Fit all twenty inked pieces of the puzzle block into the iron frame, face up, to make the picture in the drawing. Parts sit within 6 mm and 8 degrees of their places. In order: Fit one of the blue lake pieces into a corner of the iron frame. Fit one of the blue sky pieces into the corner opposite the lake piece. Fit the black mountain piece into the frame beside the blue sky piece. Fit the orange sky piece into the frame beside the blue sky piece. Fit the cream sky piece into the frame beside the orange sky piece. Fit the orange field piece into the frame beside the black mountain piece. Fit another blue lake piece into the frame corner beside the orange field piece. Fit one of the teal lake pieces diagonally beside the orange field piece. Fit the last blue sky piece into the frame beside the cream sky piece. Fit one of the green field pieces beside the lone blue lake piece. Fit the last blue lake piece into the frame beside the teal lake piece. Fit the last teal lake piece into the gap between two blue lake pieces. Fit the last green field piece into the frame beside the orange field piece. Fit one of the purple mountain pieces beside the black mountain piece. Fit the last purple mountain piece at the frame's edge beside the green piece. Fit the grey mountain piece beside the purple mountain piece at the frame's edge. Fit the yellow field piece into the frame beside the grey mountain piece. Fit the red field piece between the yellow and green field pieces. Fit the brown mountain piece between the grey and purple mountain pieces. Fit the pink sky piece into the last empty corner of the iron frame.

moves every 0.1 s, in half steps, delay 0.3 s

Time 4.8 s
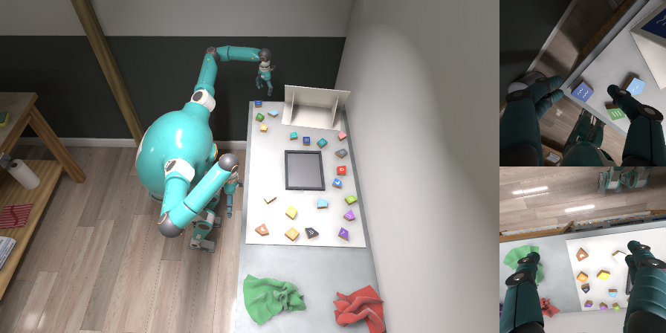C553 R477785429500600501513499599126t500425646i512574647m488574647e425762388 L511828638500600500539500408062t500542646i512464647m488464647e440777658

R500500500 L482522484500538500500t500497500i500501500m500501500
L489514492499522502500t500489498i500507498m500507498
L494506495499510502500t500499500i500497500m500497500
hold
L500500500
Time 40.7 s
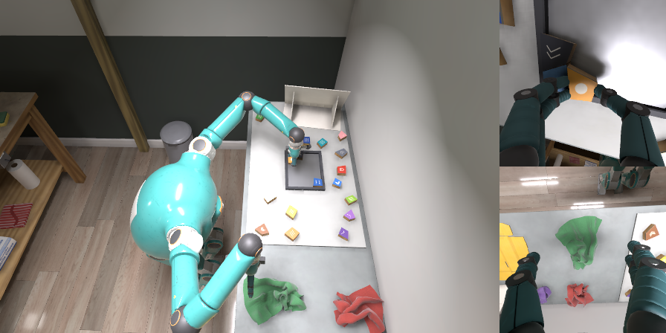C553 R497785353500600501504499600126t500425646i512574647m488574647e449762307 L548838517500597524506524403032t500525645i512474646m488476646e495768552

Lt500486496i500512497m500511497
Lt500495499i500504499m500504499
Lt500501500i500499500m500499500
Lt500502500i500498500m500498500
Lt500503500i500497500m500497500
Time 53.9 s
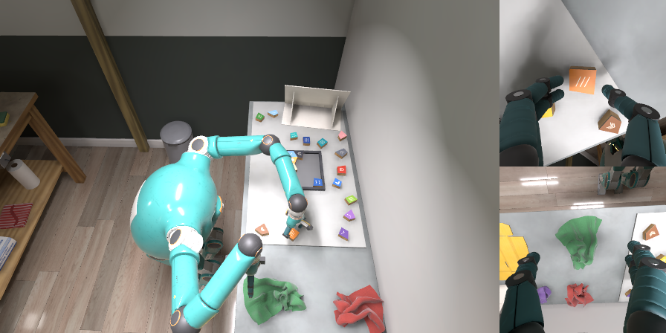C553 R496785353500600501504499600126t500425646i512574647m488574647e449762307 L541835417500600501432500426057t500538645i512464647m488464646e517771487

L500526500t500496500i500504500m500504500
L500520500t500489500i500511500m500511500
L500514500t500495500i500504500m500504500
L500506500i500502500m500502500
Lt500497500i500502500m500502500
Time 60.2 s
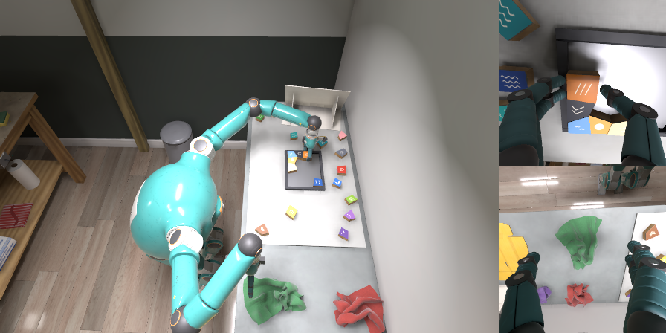C553 R497785353500600501504499600126t500425646i512574647m488574647e449762307 L569839529498600500497500400052t500535645i512466646m488466646e499775550

L502456551t500503500i500497500m500497500
L503472582498504499500
L504492601
L503512592500504500500
L503526570
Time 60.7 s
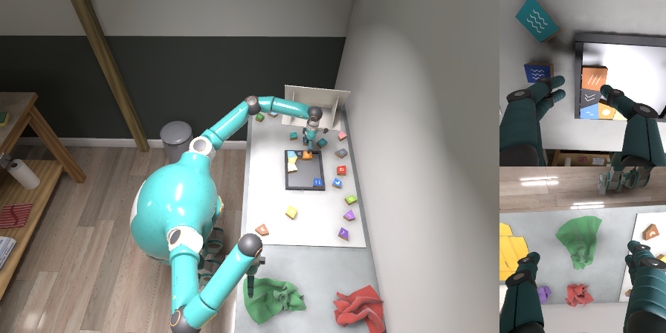C553 R496785353500600501504499600126t500425646i512574647m488574647e449762307 L570829539499600500494500400055t500537645i512464646m488465646e497772552

L502526541
L502520521
L501510508500502500500
hold
hold
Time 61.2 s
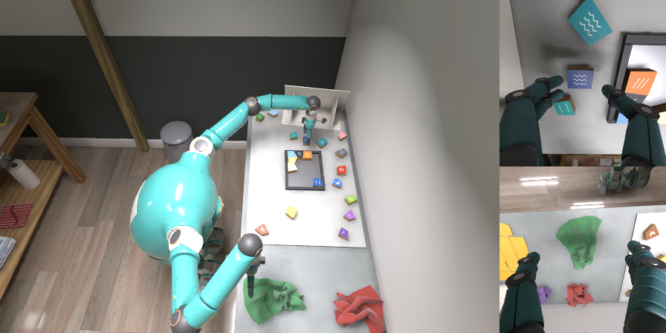C553 R497785353500600501504499600126t500425646i512574647m488574647e449762307 L571834556499600499493499400057t500537645i512463646m488464646e497776553

L500500500
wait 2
L500514500
L498526499
L498530499
L500526500t500496500i500504500m500504500
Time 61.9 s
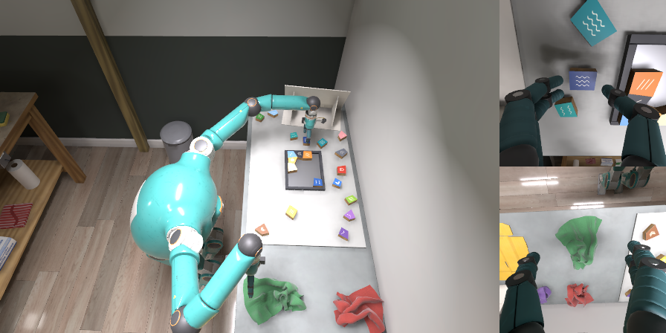C553 R496785353500600501504499600126t500425646i512574647m488574647e449762307 L571835556499600499492499400057t500537645i512463646m488464646e497777553

L502520501501498498500t500489500i500511500m500511500
L501514498t500495500i500504500m500504500
Li500502500m500502500
L500502500t500497500i500503500m500503500
Lt500489497i500509498m500509498
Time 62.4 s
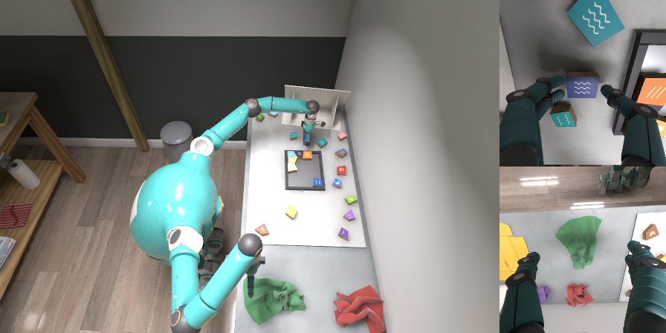C553 R497785353500600501504499600126t500425646i512574647m488574647e449762307 L571841556499600500493500400046t500532645i512469647m488469647e497779554

Lt500481495i500515497m500515497
Lt500480494i500515496m500515496
Li500516496m500516496
Lt500481494
hold
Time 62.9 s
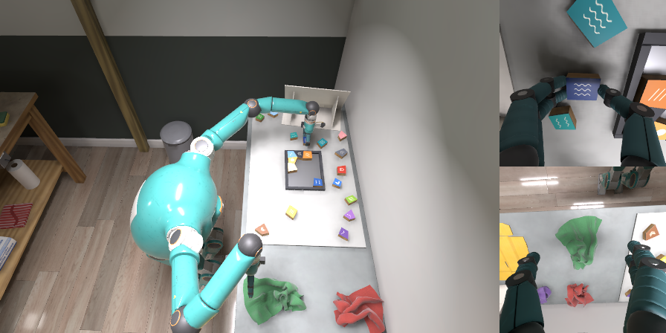C553 R496785353500600501504499600126t500425646i512574647m488574647e449762307 L571842556499600500493500400042t500529645i512470646m488471646e497779554

hold
L500484500
L501468498
L502450491
L507442478
L518448449e520472470
L529462422500498503500
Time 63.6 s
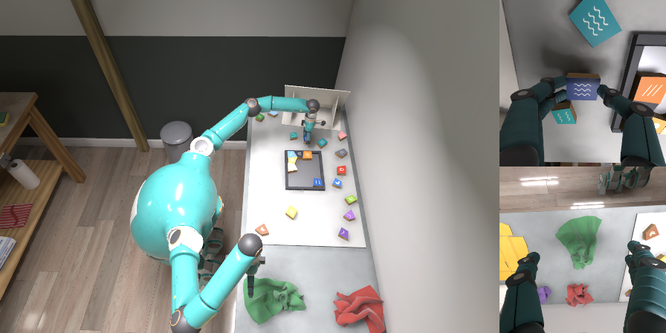C553 R497785353500600501504499600126t500425646i512574647m488574647e449762307 L571836555500600500493500400042t500529645i512470646m488471646e497777553

L532482411
L530504413
L524518428
L517526450500498500500
L510524470
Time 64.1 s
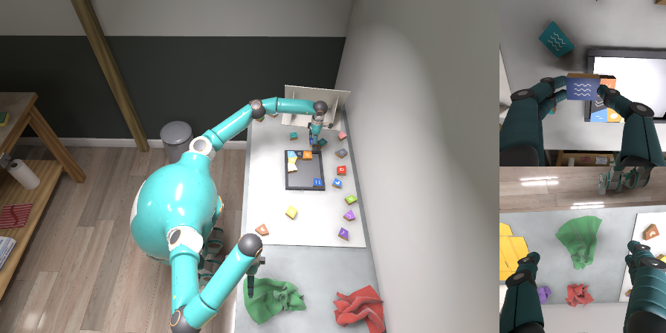C553 R497785353500600501504499600126t500425646i512574647m488574647e449762307 L578829533498600500493500400042t500529645i512470646m488471646e504773543

L506518485
L503510492
hold
hold
L499500502
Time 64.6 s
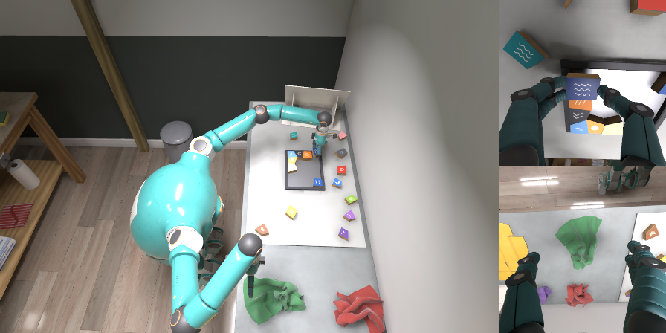C553 R497785353500600501504499600126t500425646i512574647m488574647e449762307 L580833527498600500494500400042t500529645i512470646m488471646e507776539

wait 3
L500506500501500498500
L499512502
L499514502
L500512500
L498510499
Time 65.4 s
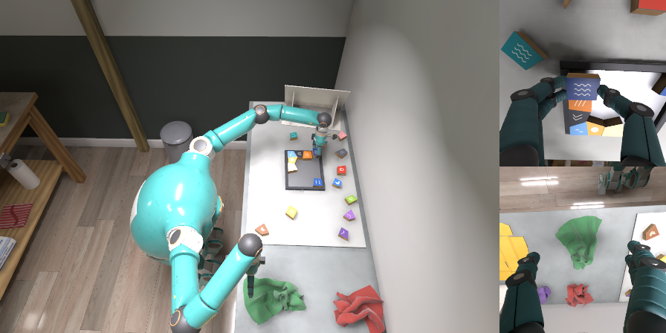C553 R496785353500600501504499600126t500425646i512574647m488574647e449762307 L580835528499600501494501400042t500529645i512470646m488471646e507776540

L496506499
L496504499
L498506499
L500510500
L500512500
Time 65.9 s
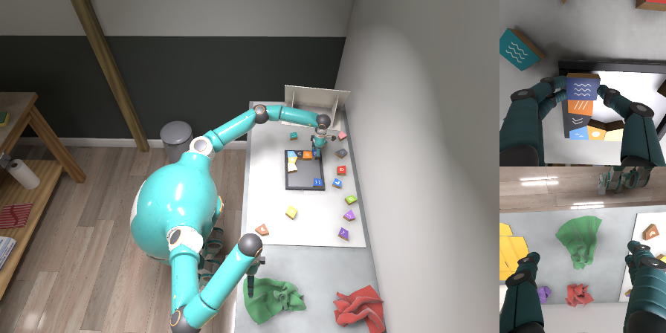C553 R496785353500600501504499600126t500425646i512574647m488574647e449762307 L579837528499600501494501400042t500529645i512470646m488471646e507777541

L500508503
L502504504
L502504504
Lt500485496i500512497m500512497
L500502500t500495499i500504499m500504499
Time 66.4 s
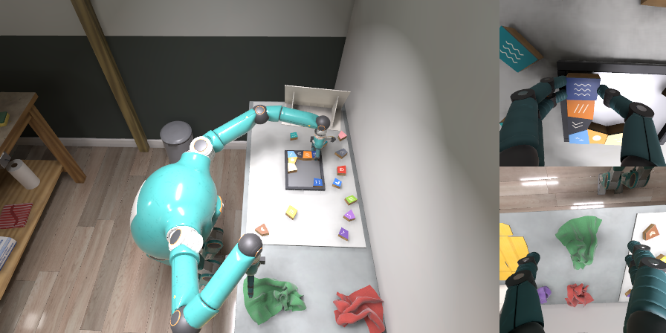C553 R496785353500600501504499600126t500425646i512574647m488574647e449762307 L580839528499600501494500400042t500529645i512470646m488471646e507778541

Lt500501500i500499500m500499500
Lt500502500i500498500m500498500
Lt500503500i500497500m500497500
Lt500503500i500497500m500497500
hold
Lt500502500m500498500
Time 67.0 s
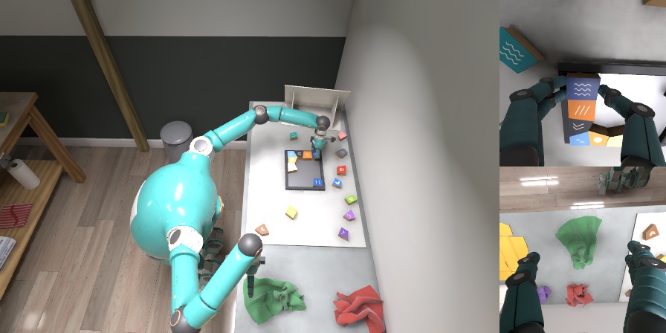C553 R496785353500600501504499600126t500425646i512574647m488574647e449762307 L580840528499600501494500400047t500532645i512468646m488468646e507778541

Lt500502500
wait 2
L500478500
L498458503500498500500
L488454516500482500500
L476464535500464500500t500499500i500501500m500501500
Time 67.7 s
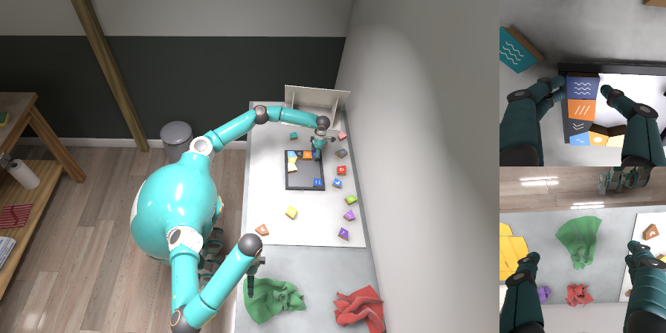C553 R497785353500600501504499600126t500425646i512574647m488574647e449762307 L580839528499600501494501400052t500535645i512466646m488466646e507777541

L464474551500442500500
L457484560500426500500
L456492562500420500500e451482546
L454496561500418500500
L453498562500418500500
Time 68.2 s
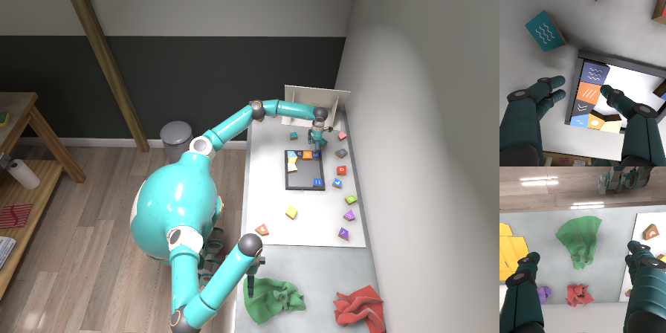C553 R497785353500600501504499600126t500425646i512574647m488574647e449762307 L573829539499600501535501406051t500535645i512467646m488467646e499773549

L455504564500418500500
L456508562500418500500
L457514558500422500500
L464520548500432500500
L472522537500446500500
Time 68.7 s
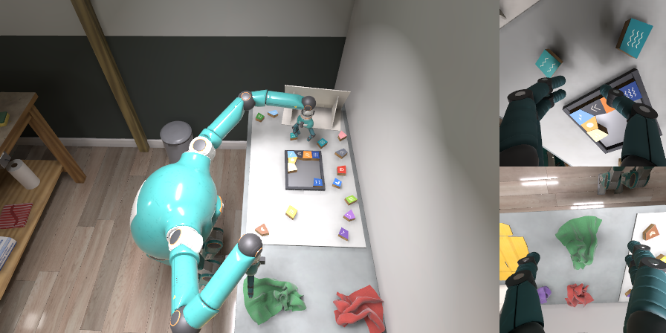C553 R496785353500600501504499600126t500425646i512574647m488574647e449762307 L562829554499600500587501450051t500535645i512467646m488467646e487770561

L483518522500464500500
L490512513500478500500
L495506506500490500500
hold
L500500500500500500500
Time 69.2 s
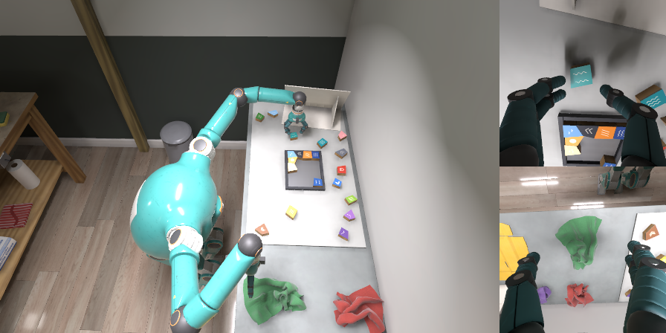C553 R496785353500600501504499600126t500425646i512574647m488574647e449762307 L554834564499600500600501499051t500535645i512467646m488467646e480772565

hold
hold
L501512498
L501526498
L500530500
L500528500t500496500i500504500m500504500
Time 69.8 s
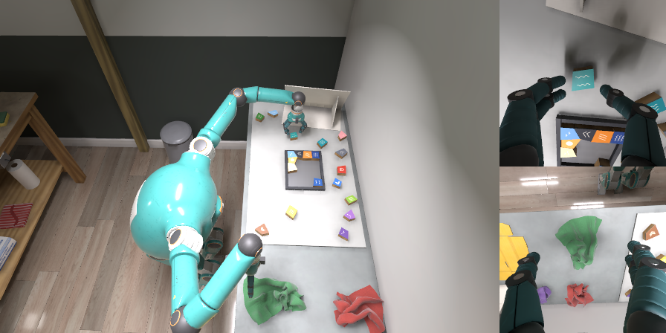C553 R496785353500600501504499600126t500425646i512574647m488574647e449762307 L554835565499600500600501502051t500535645i512467646m488467646e480772566

L500520500t500488500i500511500m500511500
L500514500t500496500i500503500m500503500
L500506500t500498500i500502500m500502500
Lt500501500i500505500
Lt500492498i500506499m500506499
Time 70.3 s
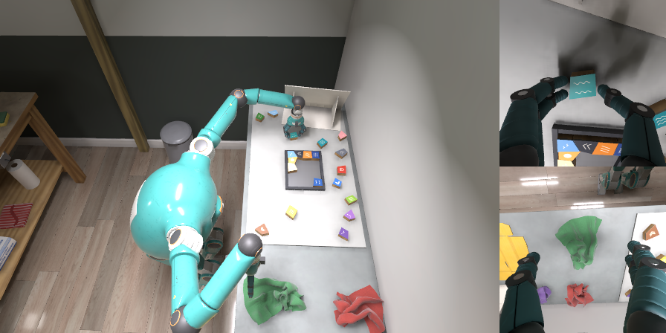C553 R496785353500600501504499600126t500425646i512574647m488574647e449762307 L554842565499600500600501502039t500528645i512473646m488472646e480774566

Lt500485496i500511498m500511498
Lt500479493i500513496m500516496
Lt500481494i500514496
Lt500481494i500515496m500516496
hold
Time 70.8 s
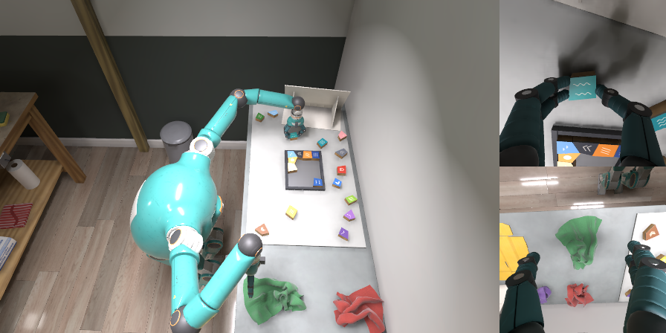C553 R496785353500600501504499600126t500425646i512574647m488574647e449762307 L554842565499600500600501502034t500525645i512475646m488473646e480774566

hold
L500484500
L502466497500496500500
L510448483500482500500e508480489
L520442463500464500500e522478481
L538448433500442500500e537482470
L553464410500426500500e556482455
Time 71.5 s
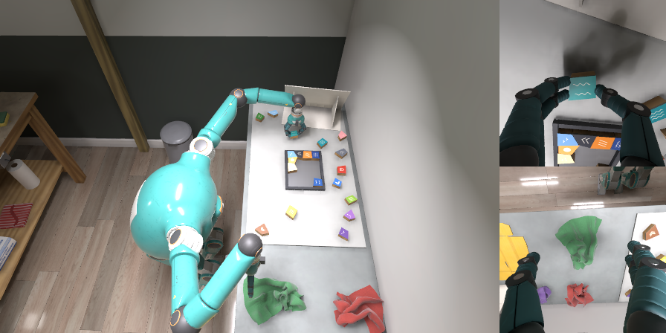C553 R496785353500600501504499600126t500425646i512574647m488574647e449762307 L555835563499600500600501508034t500525645i512476646m488474646e481772565

L559484394502420501500
L560496393502418501500
L558504396500418500500
L556510399500422497500
L546520412500430497500
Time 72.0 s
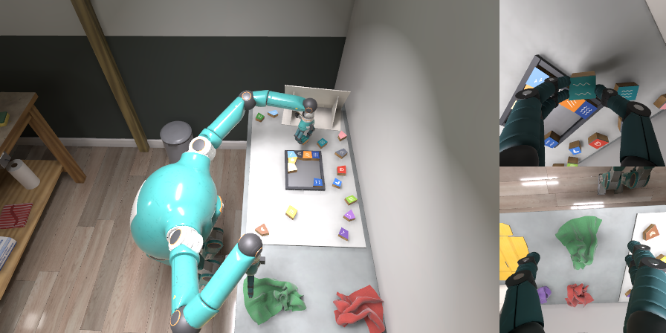C553 R497785353500600500504499600126t500425646i512574647m488574647e449762307 L568827539499600501574501568034t500525645i512476646m488474646e495768552

L536526432500444500500
L524524455500462500500
L514518475498476499500
hold
L501502498
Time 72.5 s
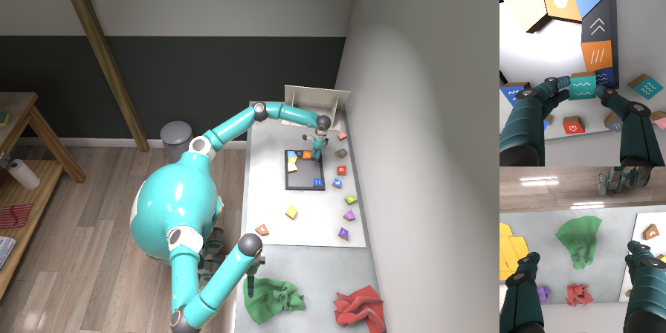C553 R497785353500600501504499600126t500425646i512574647m488574647e449762307 L579833517499600501523500597034t500525645i512476646m488474646e507770537

L500500500500500500500
hold
hold
hold
L502508501
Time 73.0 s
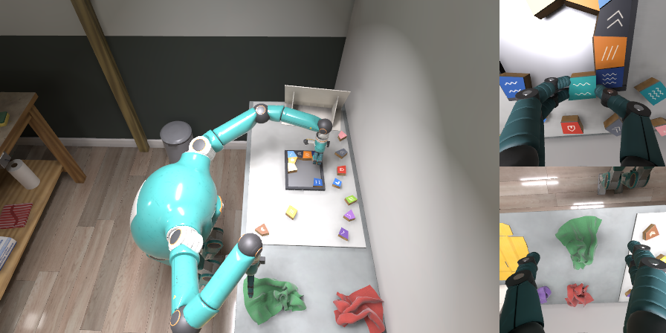C553 R497785353500600501504499600126t500425646i512574647m488574647e449762307 L579833517499600500520500598034t500525645i512476646m488474646e508771536

L501516498503502500500
L499520494516502495500
L497518490530502490500
L495512486537500488500e503472480
L495508486536500489500e508476473
L500506493526500492500
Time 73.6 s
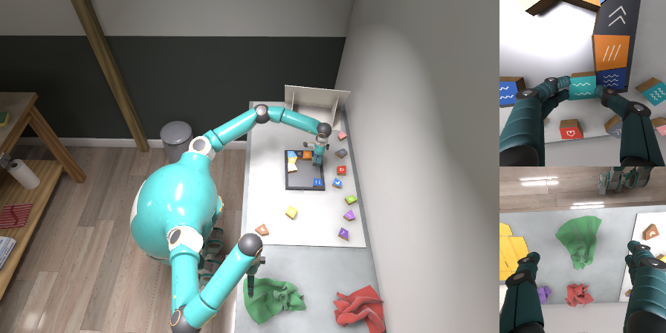C553 R497785353500600501504499600126t500425646i512574647m488574647e449762307 L579837516503599512521488597034t500525645i512476646m488474646e508770535

L504506501515500496500
L503506502
L500502500t500486496i500511497m500512497
Lt500495499i500504499m500504499
L500500500t500501500i500499500m500499500
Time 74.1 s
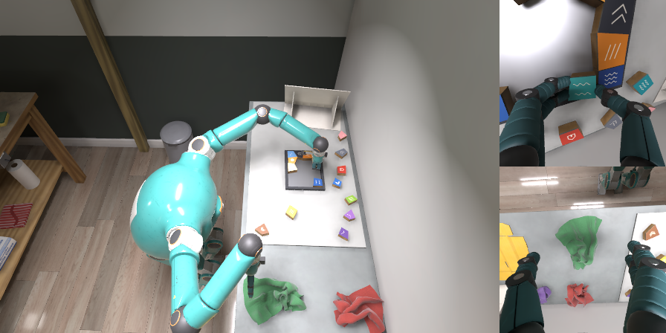C553 R497785353500600501504499600126t500425646i512574647m488574647e449762307 L580839515509594532520467592034t500525645i512476646m488474646e510767530

Lt500502500i500498500m500498500
Lt500503500i500497500m500497500
Lt500503500i500496500m500496500
Li500497500m500497500
Lt500502500i500497500m500499500
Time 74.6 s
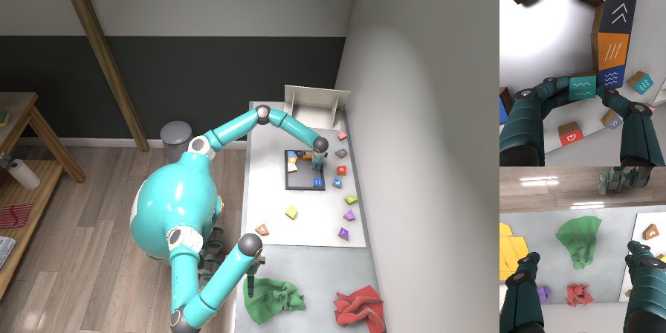C553 R497785353500600501504499600126t500425646i512574647m488574647e449762307 L580839515509594532520467592040t500529645i512473647m488471647e510768530

hold
L504500505500510500500t500501500
L506498509500520500500t500501500
L506498509500514500500
L502500507
L502500504
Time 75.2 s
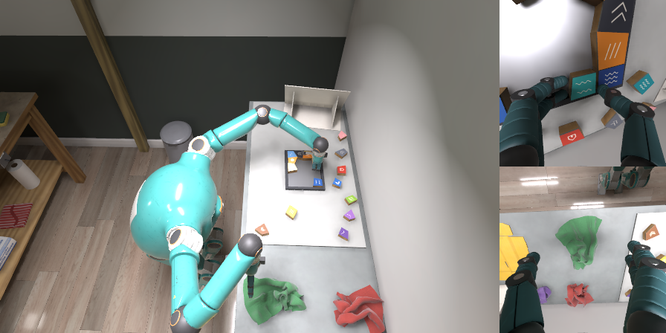C553 R497785353500600501504499600126t500425646i512574647m488574647e449762307 L580839516510594531524467591045t500531645i512470647m488469647e509767532

hold
L500494497
L498490496
L498492496
hold
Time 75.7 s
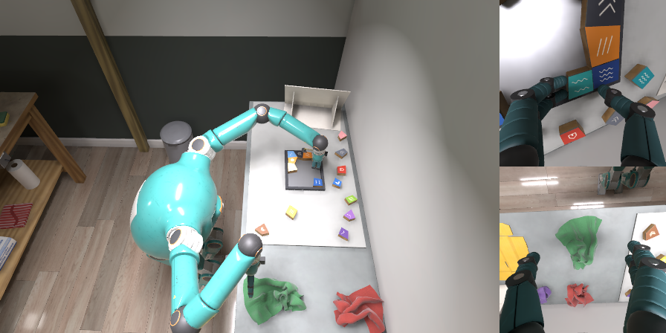C553 R497785353500600501504499600126t500425646i512574647m488574647e449762307 L581839517512594531528467590045t500532645i512470647m488469647e509767532

hold
hold
L500478500
L496460499
L466464499490496503500
L432482504482490507500t500503500i500497500m500497500
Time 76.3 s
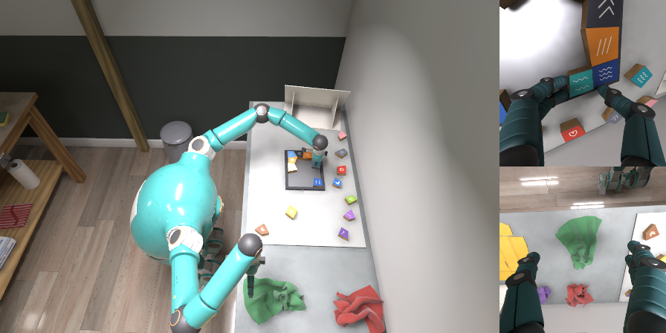C553 R497785353500600501504499600126t500425646i512574647m488574647e449762307 L580837516512594531528467590045t500532645i512470647m488469647e508766532

L406488515480484507500
L392490524477480508500i500497500
L388492533475478506500e411490588
L387494540478478506500
L390496547478478506500
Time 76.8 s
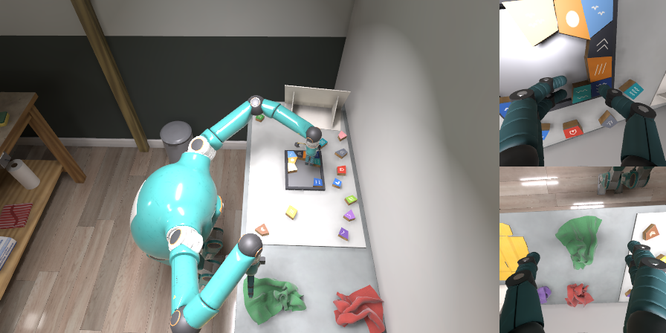C553 R497785353500600501504499600126t500425646i512574647m488574647e448762307 L564830518506598520521480596049t500534645i512468647m488467647e496762548

L392496554479478504500
L396498562488478503500
L404500571496478502500
L419500584499478502500
L438500599500478503500
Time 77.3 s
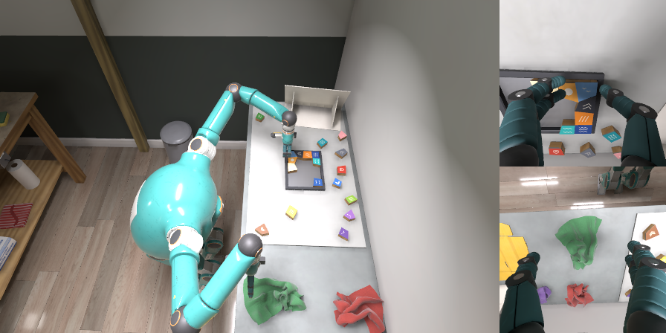C553 R496785353500600501504499600126t500425646i512574647m488574647e449762307 L534829531500600500501500600051t500534645i512467647m488467647e467766570

L460502610500478503500
L481502616502478501500
L501502618502478501500e482512504
L513504620502478501500e502506501
L518506619500478500500e518498499
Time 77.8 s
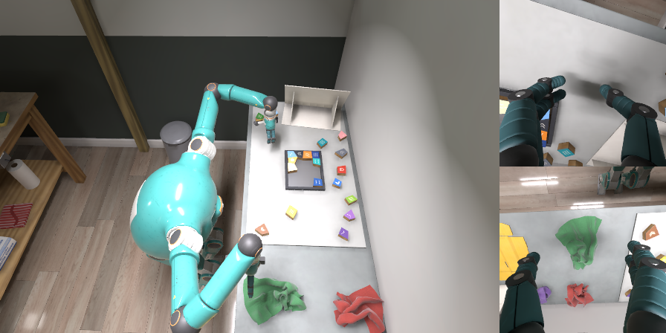C553 R496785353500600501504499600126t500425646i512574647m488574647e449762307 L517829560499600499478501598051t500534645i512467647m488467647e445773577

L523510620502478501500
L525514614503478500500
L527516608503480500500
L525514594503482500500
L524514575503486500500
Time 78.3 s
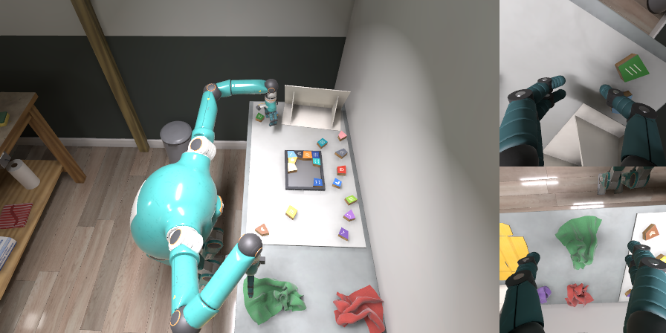C553 R496785353500600501504499600126t500425646i512574647m488574647e449762307 L523831592499600499458501591051t500534645i512467647m488467647e451772576

L518510549501490498500
L511508528
L505504514503498500500
hold
hold
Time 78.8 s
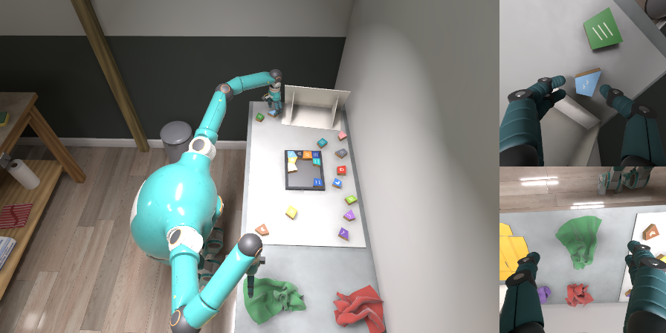C553 R497785353500600501504499600126t500425646i512574647m488574647e449762307 L528834609499600498448501585051t500534645i512467647m488467647e464771573

hold
hold
L502512501
L502526501
L499530502
